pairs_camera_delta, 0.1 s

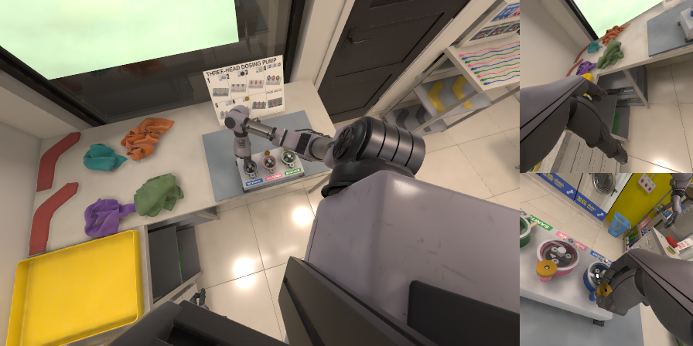R -62 -84 879, 0 31 95, 10 94 -31, 20, tips 15 30 124, 22 65 125, 5 64 125, -12 43 56, -28 40 51. L -164 459 596, 0 32 95, 78 60 -20, 96, tips 15 12 123, 26 -105 124, 5 -106 125, -16 -106 122, -40 -102 103. Base. Camera 1732, 0 -31 -95

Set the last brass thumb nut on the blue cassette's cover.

R: position x=+0 y=+2 z=+6 grip=-15 thumb thumb_x=+2 thumb_y=+15 thumb_z=-4 index index_x=-1 index_y=-7 index_z=-2 middle middle_x=+0 middle_y=-8 middle_z=-3 ring ring_x=+0 ring_y=+0 ring_z=+0 little little_x=+0 little_y=+0 little_z=+0 | L: position x=+0 y=+0 z=+0 | base forward=+0 left=+0 turn_left=+0.0
